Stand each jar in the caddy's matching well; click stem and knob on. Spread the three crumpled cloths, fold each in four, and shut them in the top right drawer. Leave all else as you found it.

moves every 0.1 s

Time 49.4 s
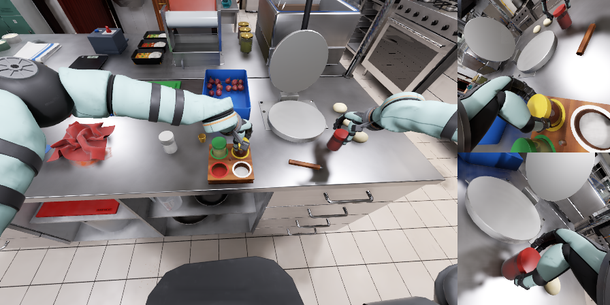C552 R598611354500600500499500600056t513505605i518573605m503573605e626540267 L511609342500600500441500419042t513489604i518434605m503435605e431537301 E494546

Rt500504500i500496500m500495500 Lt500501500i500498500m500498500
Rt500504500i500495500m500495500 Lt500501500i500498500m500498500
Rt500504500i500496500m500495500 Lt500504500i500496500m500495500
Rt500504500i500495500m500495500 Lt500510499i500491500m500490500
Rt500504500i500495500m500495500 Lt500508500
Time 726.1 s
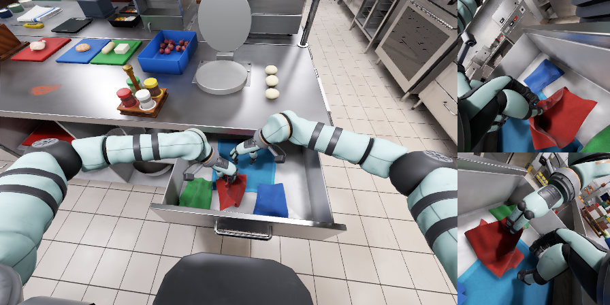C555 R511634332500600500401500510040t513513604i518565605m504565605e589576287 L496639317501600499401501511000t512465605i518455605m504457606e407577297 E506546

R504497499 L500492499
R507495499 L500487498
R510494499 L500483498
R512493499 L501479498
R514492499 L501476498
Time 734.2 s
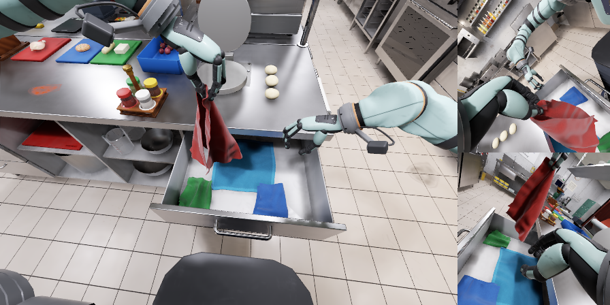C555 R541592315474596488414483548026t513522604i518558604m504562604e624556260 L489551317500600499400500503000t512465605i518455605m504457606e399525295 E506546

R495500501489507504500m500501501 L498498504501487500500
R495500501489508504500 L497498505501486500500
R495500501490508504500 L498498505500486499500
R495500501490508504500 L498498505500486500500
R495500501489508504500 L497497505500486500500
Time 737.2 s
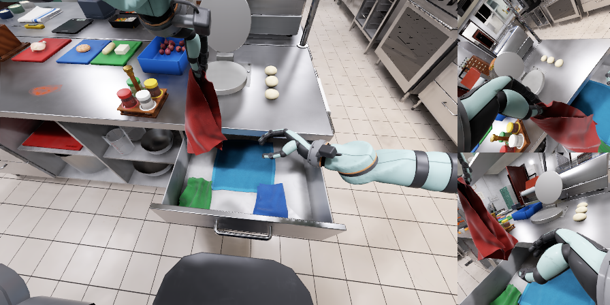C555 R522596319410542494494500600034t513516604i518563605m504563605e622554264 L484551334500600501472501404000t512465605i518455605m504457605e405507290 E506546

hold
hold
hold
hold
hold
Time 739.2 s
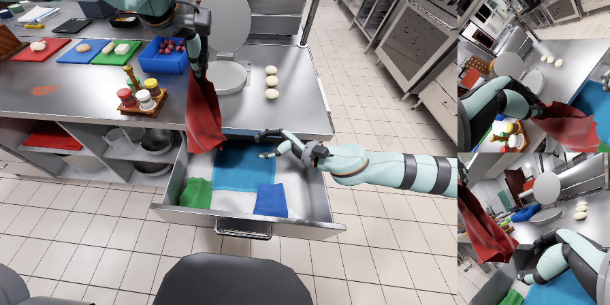C555 R519597321408539497497500600043t513512605i518567605m503567605e621559265 L484551334500600501472501404000t512465605i518455605m504457605e405507290 E506546

R486503506501504504500e491529504
R485503506500505505500e489529504
R484503505500505504500e488530503
R484503505501504504500e487529503
R484503505501504504500e486528502
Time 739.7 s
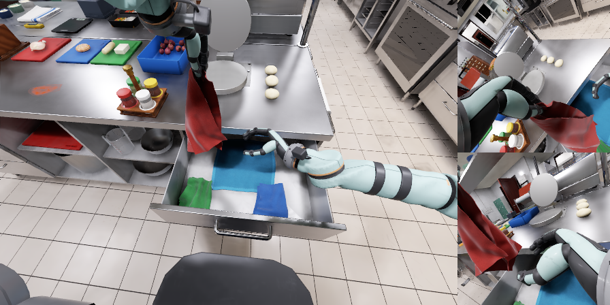C555 R510599325405531506506499600044t513511604i518568605m503568605e615574267 L484550334500600501472501404000t512465605i518455605m504457605e405507290 E506546

R484503504500504503500e485528501
R484502503500503502500e484527500
R483502502500503502500e483526500
R483502502501503502500e482525500
R483502502501503502500e481524499
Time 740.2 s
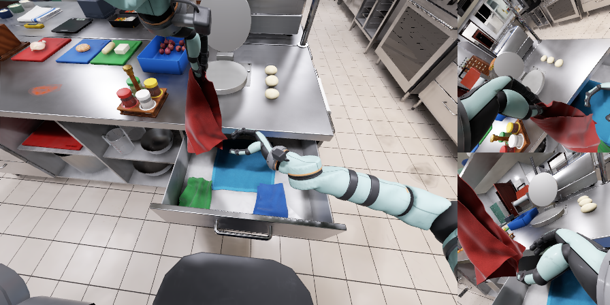C555 R501601327404527511511500599044t513511604i518568605m503568605e607588267 L484550334500600501472501404000t512465605i518455605m504457605e405507290 E506546

R483502501500502502500e481523499
R483502501500502501500
R483502501500503501500
R485501501
R487501500500502501500
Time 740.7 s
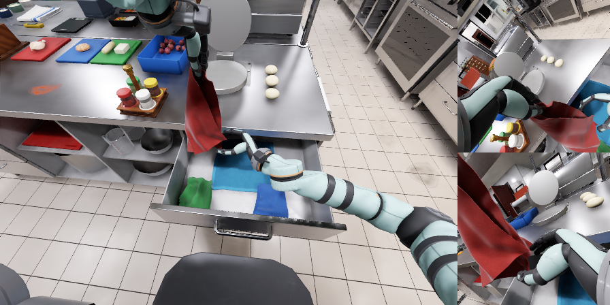C555 R492603329404525515515500599044t513511604i518568605m503568605e597598267 L484550334500600501472501404000t512465605i518455605m504457605e405507290 E506546

R491500500
R495500500501501501500
R498499499
R500499499500500500500
R500498499
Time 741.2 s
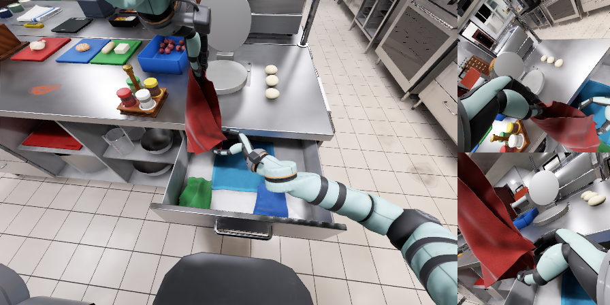C555 R490603329404524516516500599044t513511604i518568605m503568605e594600267 L484550334500600501472501404000t512465605i518455605m504457605e405507290 E506546

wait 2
Rt500504500i500497500m500497500
Rt500506500i500495500m500495500
Rm500495500
Rt500504500i500495500m500495500
Rt500504500i500495500m500495500
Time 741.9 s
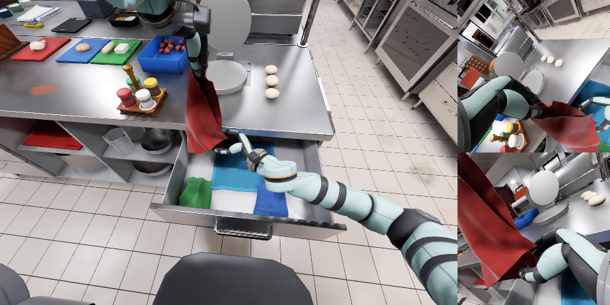C555 R490603329404524516516500599033t513517604i518562605m504562605e594600267 L484550334500600501472501404000t512465605i518455605m504457605e405507290 E506546

Ri500495500m500495500
Rt500504500i500495500m500495500
Rt500504500i500495500m500495500
Rt500504500i500495500m500495500
Rt500504500i500495500m500495500
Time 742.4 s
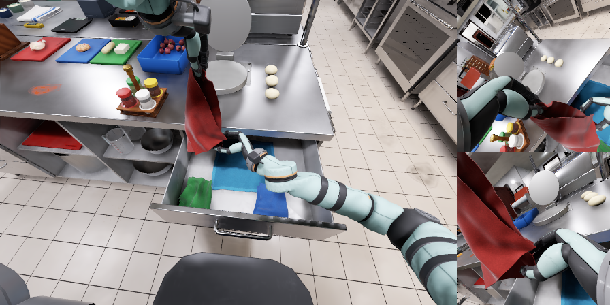C555 R490603329404524516516500599020t513522604i518555605m504555605e594600267 L484550334500600501472501404000t512465605i518455605m504457605e405507290 E506546

Rt500504500i500495500m500494500
Rt500504500i500495500m500494500
Rt500504500i500495500m500494500
Rt500505500i500495500m500494500
Rt499505500i500495500m500494500
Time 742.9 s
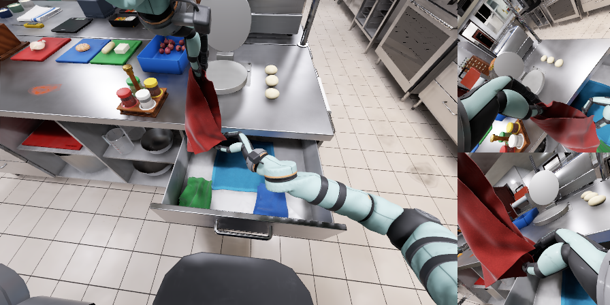C555 R490603329404524516516500599007t513528605i518547606m504546606e594600267 L484550334500600501472501404000t512465605i518455605m504457605e405507290 E506546

Rt499505500i500494500
Rt500505500i500494499m500494499
Rt500505500i500494499
Rt500506500i500495499
Rt500507499
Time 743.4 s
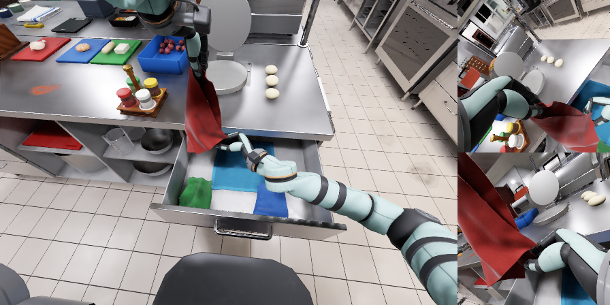C555 R490603329404524516516500599000t512531606i519542605m503541606e594600267 L484550334500600501472501404000t512465605i518455605m504457605e405507290 E506546

Rt501508498i499495499m500496499
Rt501514495i498491496m501494497
Rt502519492i497487494m501492496
Rt502521491i498487494m501492495
Rm500492496
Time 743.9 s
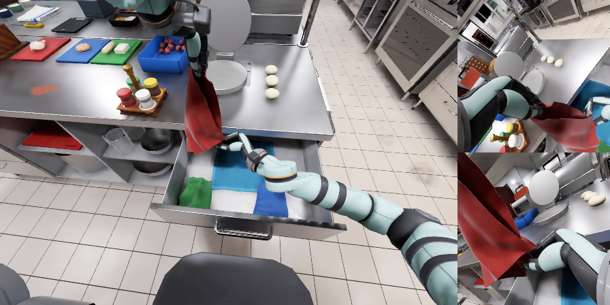C555 R490603329404524516516500599000t513532605i519538604m504540606e594600267 L484550334500600501472501404000t512465605i518455605m504457605e405507290 E506546

Rt502521492i497490495
hold
hold
hold
hold
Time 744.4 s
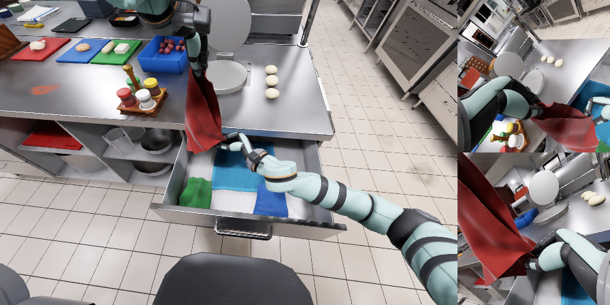C555 R490603329404524516516500599000t512533605i518540605m502539606e594600267 L484550334500600501472501404000t512465605i518455605m504457605e405507290 E506546

hold
hold
hold
hold
R502497499500500499500
